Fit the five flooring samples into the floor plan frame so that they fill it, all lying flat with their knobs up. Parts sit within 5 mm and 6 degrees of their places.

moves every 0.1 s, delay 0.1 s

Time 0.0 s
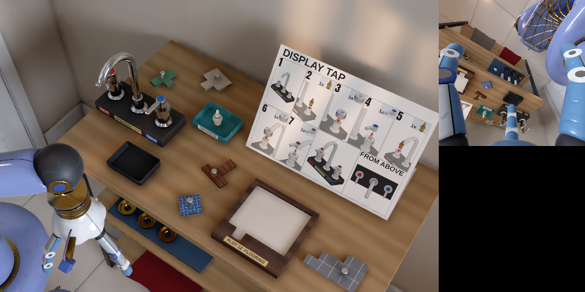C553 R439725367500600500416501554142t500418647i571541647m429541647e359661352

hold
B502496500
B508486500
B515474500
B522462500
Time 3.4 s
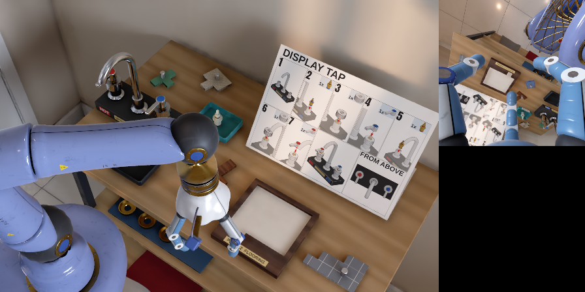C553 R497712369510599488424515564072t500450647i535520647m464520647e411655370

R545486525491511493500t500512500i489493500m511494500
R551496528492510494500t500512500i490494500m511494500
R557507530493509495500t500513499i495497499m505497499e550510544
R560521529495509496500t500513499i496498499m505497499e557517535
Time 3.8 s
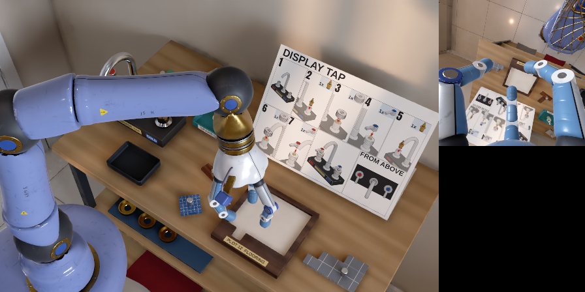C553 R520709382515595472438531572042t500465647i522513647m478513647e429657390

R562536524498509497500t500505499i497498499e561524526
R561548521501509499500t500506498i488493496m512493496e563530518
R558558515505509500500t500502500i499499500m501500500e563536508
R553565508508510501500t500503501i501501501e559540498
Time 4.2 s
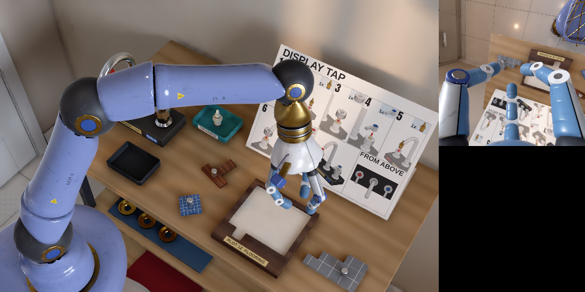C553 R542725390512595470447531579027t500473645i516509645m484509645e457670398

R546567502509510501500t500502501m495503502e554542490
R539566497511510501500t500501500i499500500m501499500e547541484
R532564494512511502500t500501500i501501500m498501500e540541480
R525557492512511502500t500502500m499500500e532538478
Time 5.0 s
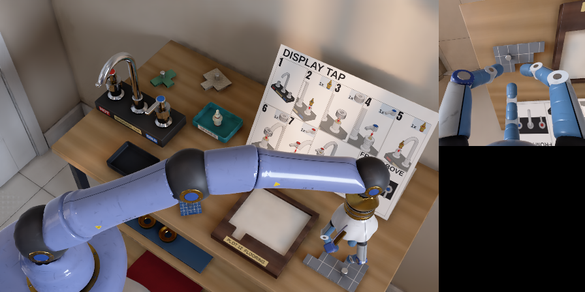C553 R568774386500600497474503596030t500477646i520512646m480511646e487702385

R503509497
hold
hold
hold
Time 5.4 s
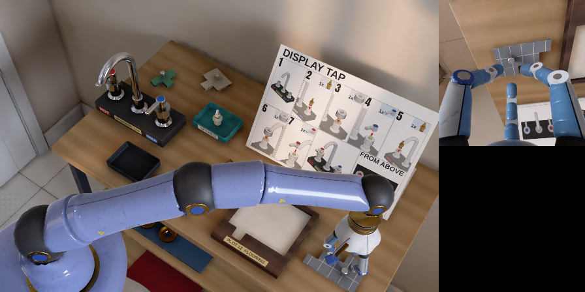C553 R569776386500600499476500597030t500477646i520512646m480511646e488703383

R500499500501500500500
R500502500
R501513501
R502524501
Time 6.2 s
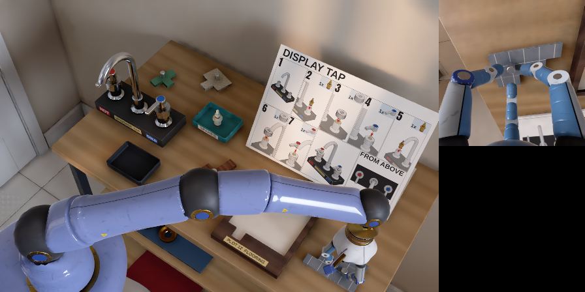C553 R570790386499600500476500597030t500477646i520512646m480511646e490709383

R500512500t500504500i496497500m504498500
R500510500t500504500
R500507500t500501500i499499500m501500500
R500504500t500506498i492496497m508496497
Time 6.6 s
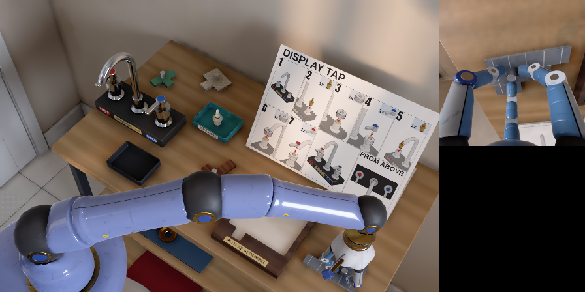C553 R570795386500600500476500597022t500481646i517509646m483510646e491711383

Rt500501500i499499500m501499500
Rt500504499i494497498m505497498
R500500500t500499501i501501501m499501501
Rt500503501i498499501m502499501
Ri498499501
Rt500504501
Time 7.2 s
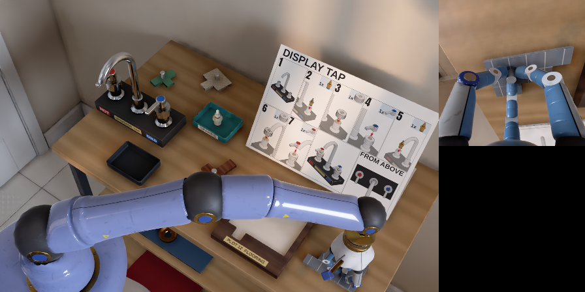C553 R570795386500600500476500597013t500485647i512507647m487508647e491711383

Rt500499500i496498500m499500500
Rt500506497i494496497m506496497
Rt500514492i483490489m517490489
Rt500518490i481489486m521488486
Rt500516491m520489487
hold
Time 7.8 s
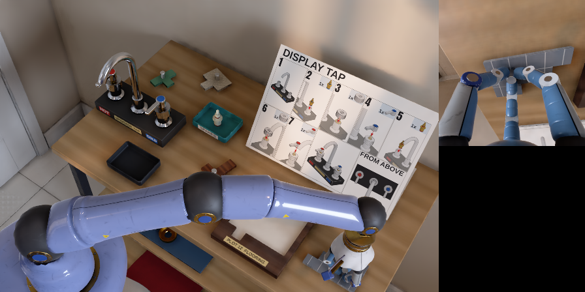C553 R570795386500600500476500597009t500487646i510506646m489507645e491711383

Ri481489487m520488487
Rt500516491
Rt500517491i480488486m521488486
hold
Rt500518490i479488485m521487485
Ri479487484m522487485
Ri478487484m522486484
Rt500519489i478487483m523486483
R500499500i477487483
Rm524486483
Rt500520488i476486482m524485482
Ri476486481m525485482
Rt500521488m525485481
R500497500t500521487i475485480m526485480
R500494500
R500491500
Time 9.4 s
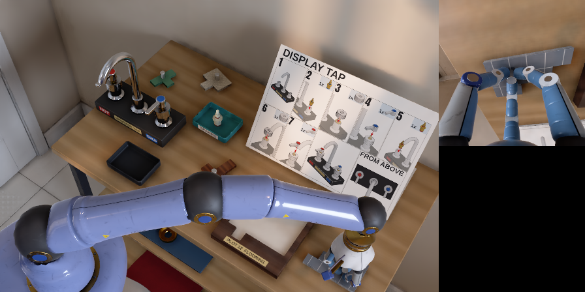C553 R570795386500600500476500597009t500488646i510506646m489507645e491711383

R499488500
R499486500
R500487500
R500491500
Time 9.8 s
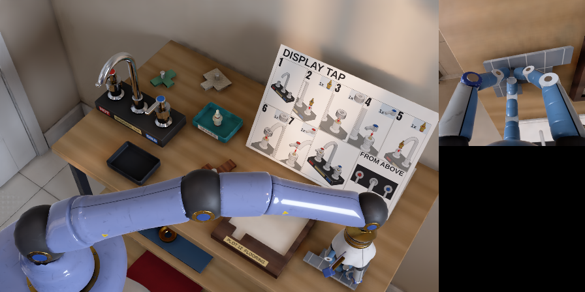C553 R570790386500600500476500597008t500488645i510506646m489507645e490708383

hold
hold
hold
hold
R500496501500503500500
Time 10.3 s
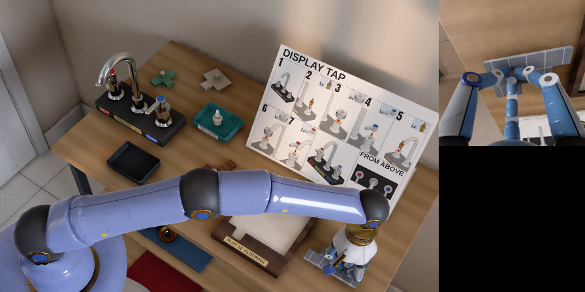C553 R570789386500600500476500597008t500488645i510506646m489507645e490708383

R499492502500507500500
R496489504501511500500
R494488506501514500500
R492488508500517500500
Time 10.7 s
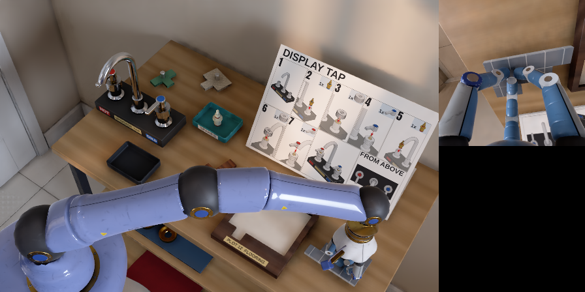C553 R568785388500600501491499600008t500488645i510506646m489507645e489705384

R490490511500519500500
R489492512500520500500
R489493512500519500500
R490494511500519500500
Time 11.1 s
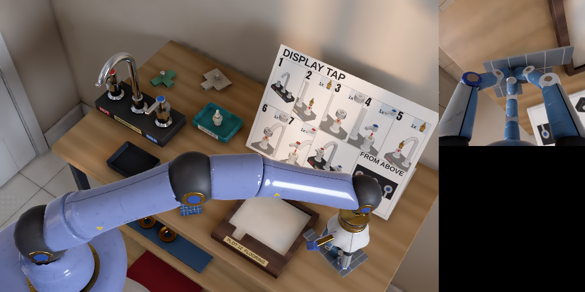C553 R564782393500600501519499598008t500488645i510506646m489507645e485698388

R490495511500519500500
R490496511501519500500
R490497511501519500500
R490496511500519500500
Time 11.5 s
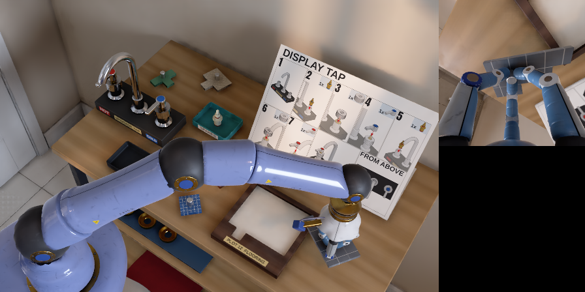C553 R561780397501600501542499591008t500488645i510506646m489507645e482693392

R491497511500519500500
R491497511500519500500
R490498511500520500500t500520488i474485479m525483480
R490498511500519500500
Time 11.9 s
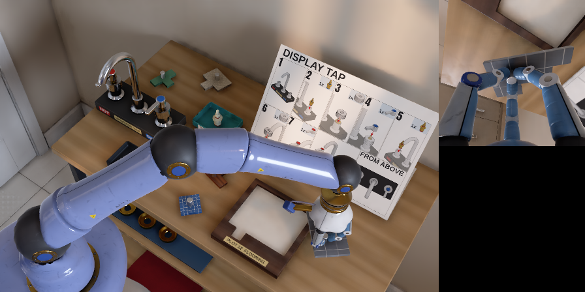C553 R557779402501600500566499575008t500488645i510506646m489507645e478690396

R491498510501519500500
R492498510501519500500
R491498510500519500500
R491498510500519500500
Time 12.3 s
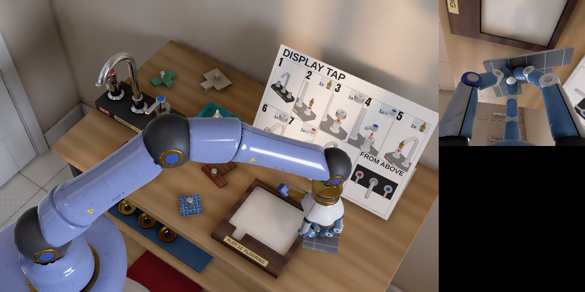C553 R553779407502600501586498550008t500488646i509506645m489506645e475687400

R491499510500519500500
R492498510500519500500
R491498511500520500500
R491499510500520500500
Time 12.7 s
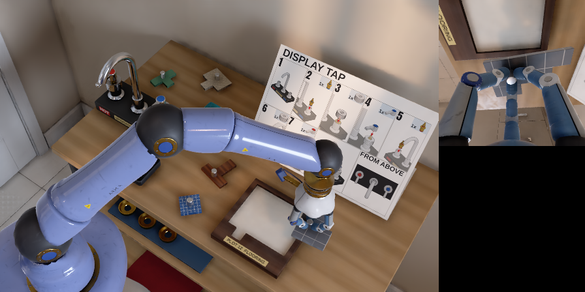C553 R549779411502600500597498523008t500488646i509506645m489506645e472685404

R491500510500519500500
R491499510500519500500
R491499510500519500500
R491499510500519500500
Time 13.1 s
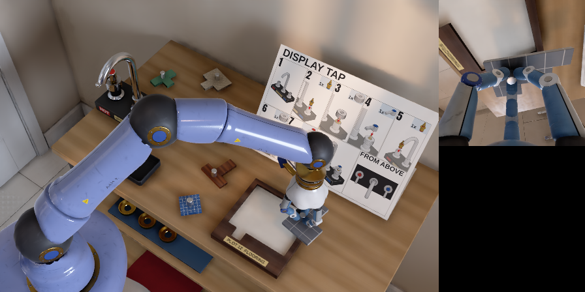C553 R545779415501600499600499498008t500488646i509506645m489506645e469684408

R491499511500519500500
R491499511500519500500
R491500510500519499500
R491500510500519500500
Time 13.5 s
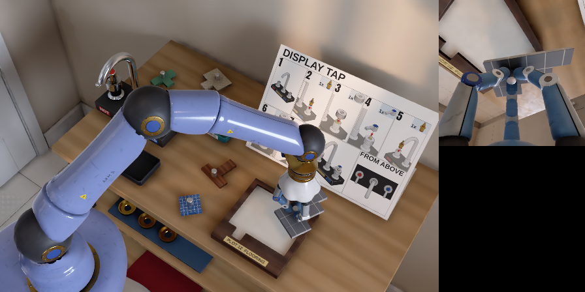C553 R541779420502600499594498467008t500488646i509506645m489506645e466682412

R491500511500519500500
R491501511500519500500
R490501511500519500500
R490500511500519500500
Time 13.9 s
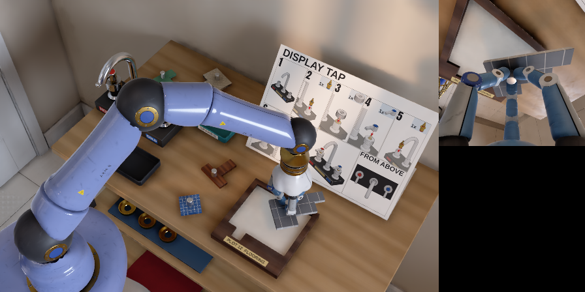C553 R537779425501600499581498442008t500488646i509506645m489506645e463682416

R490500511500519500500
R490501512500520500500
R490502512500520500500t499520488m526484480
R489503512500519500500
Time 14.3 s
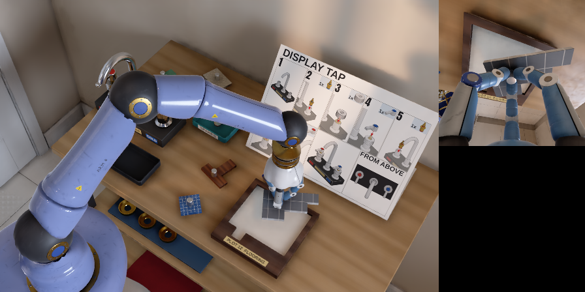C553 R533780430501600498561498421008t500488646i509506645m489506645e460682420

R489503512500519500500
R489504513499519500500
R490507512499519500500
R492509509500516500500
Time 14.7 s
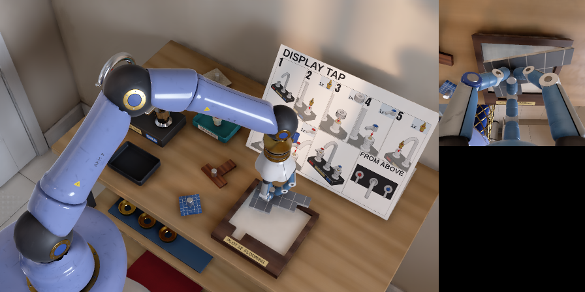C553 R529782434500600498539498408008t500488646i509506645m489506645e457683425

R496510505500513500500
R498510502500508500500
R499510501500504500500
R500506500
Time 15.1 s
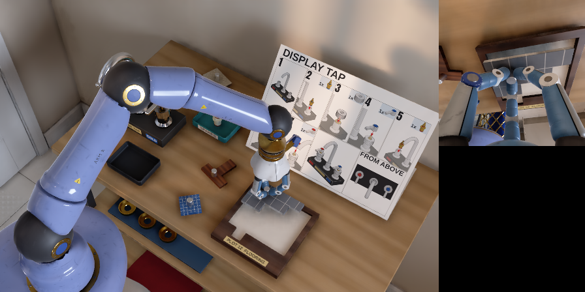C553 R527787436499600497523498403008t500488646i509506645m489506645e457685428

hold
R500499500
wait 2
R499503500500499499500
R499506500501498499500
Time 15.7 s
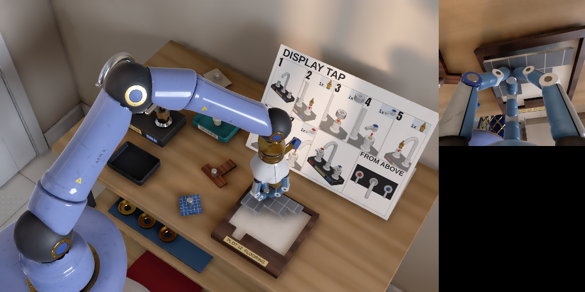C553 R527788436500600498524498403008t500488646i509506645m489506645e457685428

R499507500501498500500
R500506500
R500505500
R500504500
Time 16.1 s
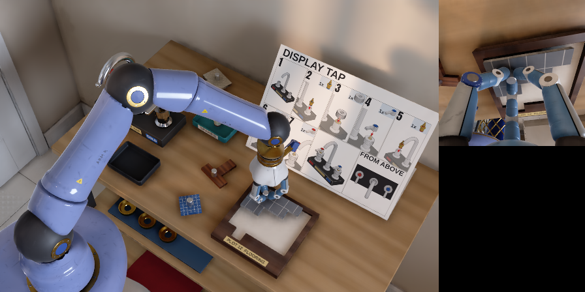C553 R527791437500600499525499403008t500488646i509506645m489506645e458686428

R500502502
R499501505
R499501504
hold
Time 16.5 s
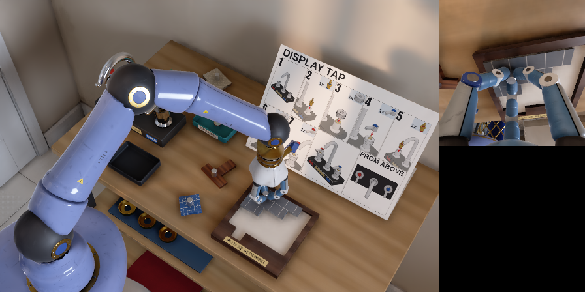C553 R527792437500600498525498403008t500488645i509506645m489507645e458686428

R500501502t499520489
R500502501t499515492i480488485m521487486
Rt500505498i493496496m508495496
Rt500499500i501500500m499500500
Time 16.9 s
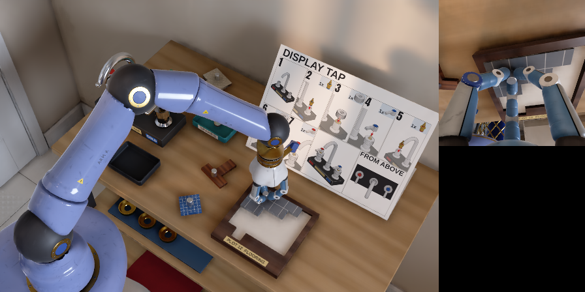C553 R527793437500600498525498403009t500488646i510506646m489507646e458687428

Rt500499500i501500500m499500500
Rt500498500i501500500m499500500
Rt500498499i501500499m499500499
hold
Rt500499500
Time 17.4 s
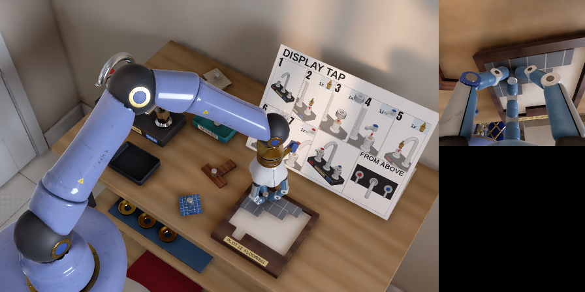C553 R527793438500600499525499403015t500485645i512508646m486509646e458687429

Rt500498501i502501500m498500500
R500498500t500494501i506503501m494503500
Rt500494501i507503501m494503501
R500498500t500495501m496502501
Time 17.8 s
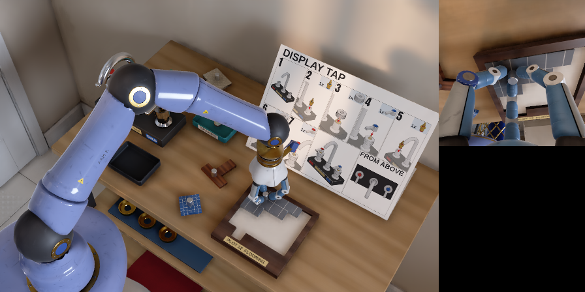C553 R527792438500600499525499403026t500479646i518510646m481511646e458687428

hold
Rt500498500
hold
R500498499
R500491499500499500500
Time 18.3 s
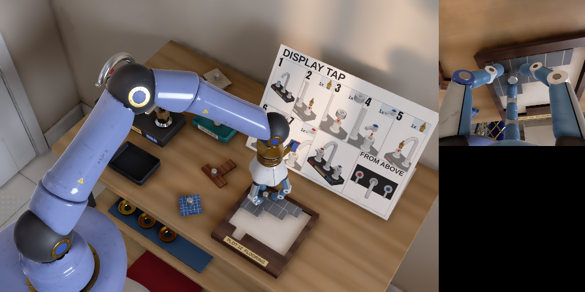C553 R527792438500600499525499403030t500477647i519511646m480511647e458686428

R499482501500497500500
R494474508502492499500
R490470515503487499500
R485473522504484498500
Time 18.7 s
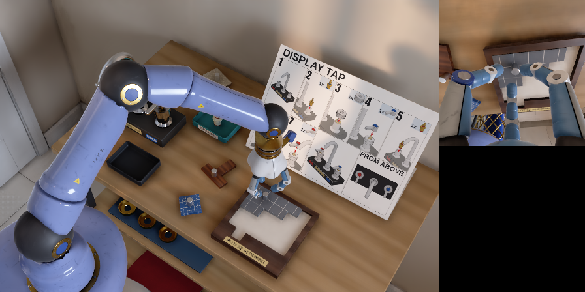C553 R524780442502600502539501408030t500477646i519511646m480511647e453680426

R482479528505482497500
R479485531506482496500
R480488530506482496500
R481491528506483495500
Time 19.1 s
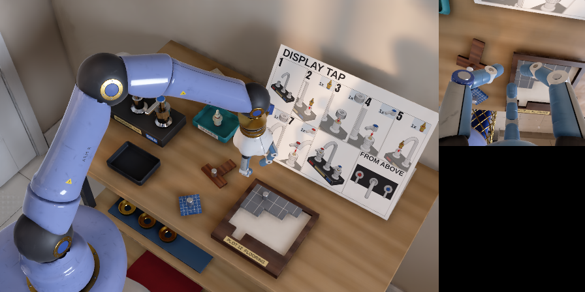C553 R517775454506599510559504419030t500477646i519511646m480511647e446674423

R481493528507483495500
R481494527508483495500
R483495526508483495500
R483496526508483495500
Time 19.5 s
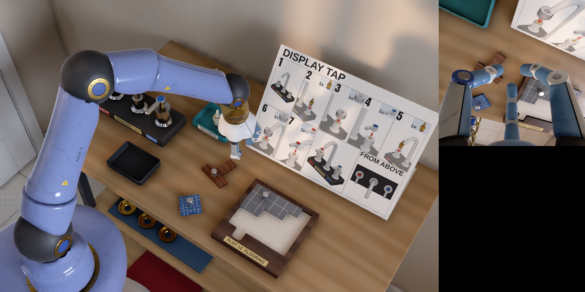C553 R508772467510597524580507440030t500477646i519511646m480511647e441669419

R483496526507483495500
R483497526507482496500
R483498526507482496500
R483498526507482496500
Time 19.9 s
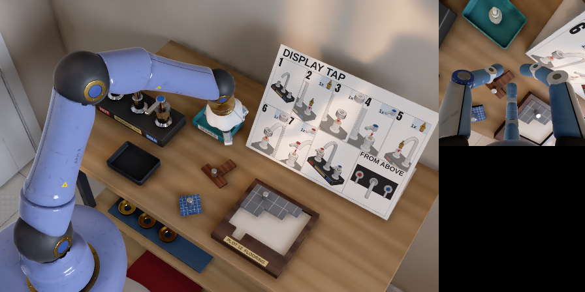C553 R501771479509593536593505463030t500477646i519511646m480511647e440668417

R482498527506482496500
R482499528505482496500
R482499528505481497500
R483499528504481497500
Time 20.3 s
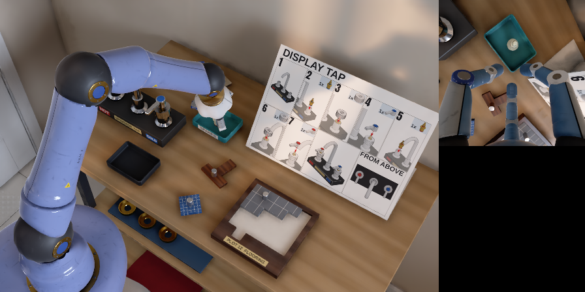C553 R493770491503590544599502490030t500477646i519511646m480511647e441668417

R483499528503481497500
R482500529501481497500
R481501529501481497500e501509515
R481501530500481497500e501510517
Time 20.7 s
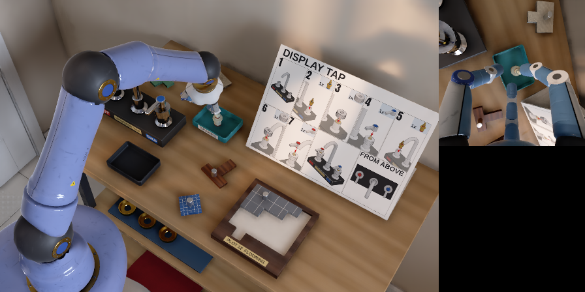C553 R486770502496589545599498515030t500477646i519511646m480511647e442671422

R482501530500481497500e502511517
R482502530499481497500e503513518
R481502531499481496500
R481502531499481496500
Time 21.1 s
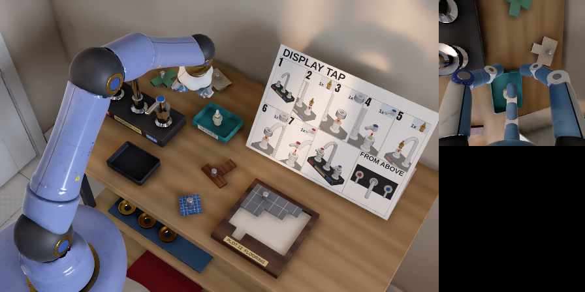C553 R478771515488590541591493542030t500477646i519511646m480511647e443677429

R480503532500481496500
R480505532500481497500
R480505533501481497500
R479507534502481497500
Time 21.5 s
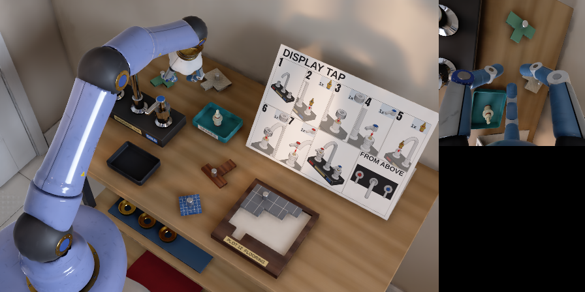C553 R469773530481591536572489568030t500477646i519511646m480511647e444686439

R479509534503481496500
R478513535503481496500
R478517535504482497500
R482521528505484498500
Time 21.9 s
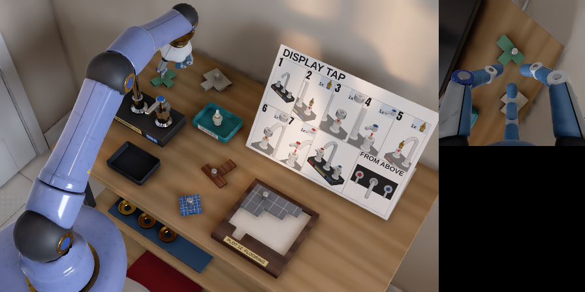C553 R459779544475591533550483585030t500477646i519511646m480511647e444700449

R488523519505488499500
R494520510503492499500
R498515504502496499500
R500508500
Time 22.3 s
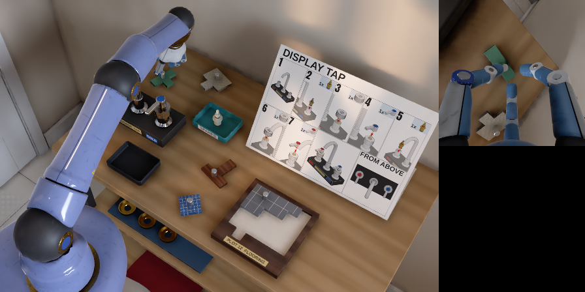C553 R457787548473590534541479589030t500477646i519511646m480511647e445709453

R501503499501500500500
R500500500
hold
hold
R498503498
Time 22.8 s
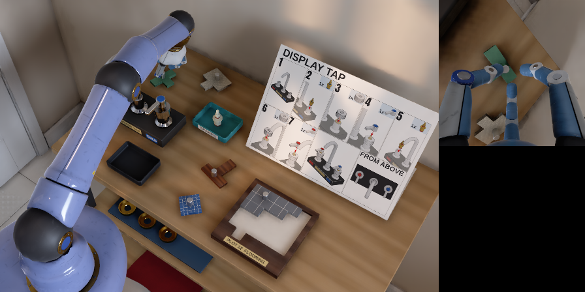C553 R457787548473590535541478589030t500477646i519511646m480511647e445709453

R495506497
R496506498
R498506499500499500500
R500507500
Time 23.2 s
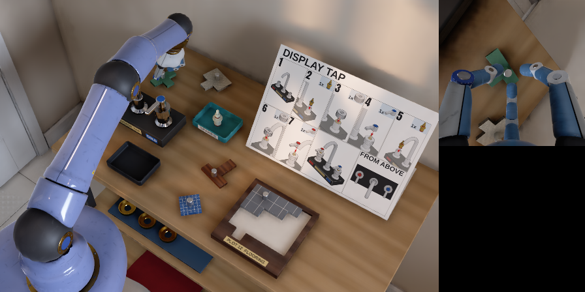C553 R455790547473590535541478589030t500477646i519511646m480511647e445708453

R500507500t500503500i498499500m502499500
R500508500t500505500i496498500m504498500
R500509500
R500507500t500503499i496498498m504498498
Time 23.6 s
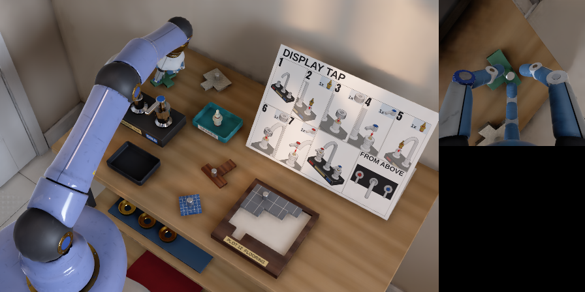C553 R455793547473590534540478589024t500480647i517510647m482510647e445710454

R500504500t500509496i488493494m512493494
R500502500t500502499i498499499m503498499
Rt500505498i493496497m507496497
Rt500509496i488494494m512493494
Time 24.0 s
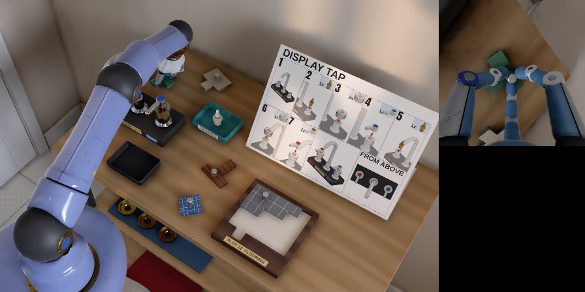C553 R455795547473590534540478589012t500486645i512507644m488507644e445711454

Rt500517491i479488486m520488486
Rt500518490i477487484m523487484
Rt500518490
Ri478487484m522487484
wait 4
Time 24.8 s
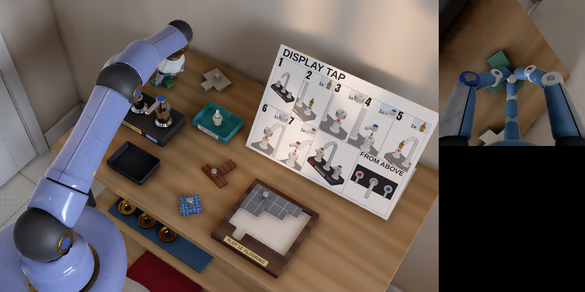C553 R455795547473590534540478589010t500487644i511506644m489507644e445711454

R500501500
hold
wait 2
R500498500
R500494500
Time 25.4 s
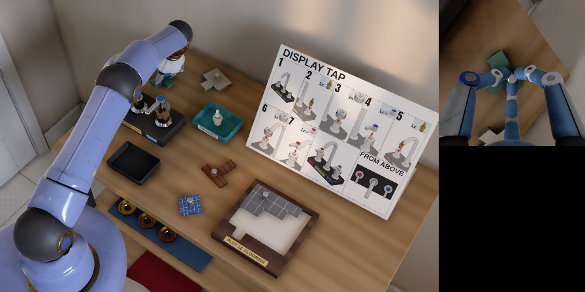C553 R455795547473590534540478589010t500487644i511506644m489507644e445711454

R500489500
R500487500
R500488500
R500490500
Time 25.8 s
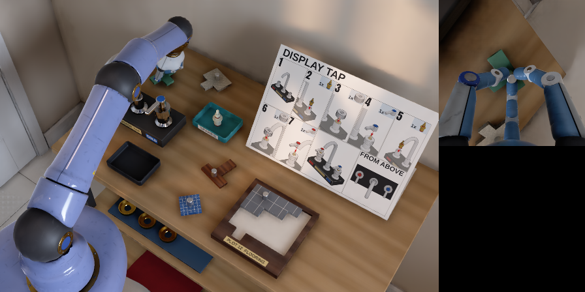C553 R455791547473590534540478589010t500487644i511506644m489507644e445709453

R500493500
hold
hold
hold
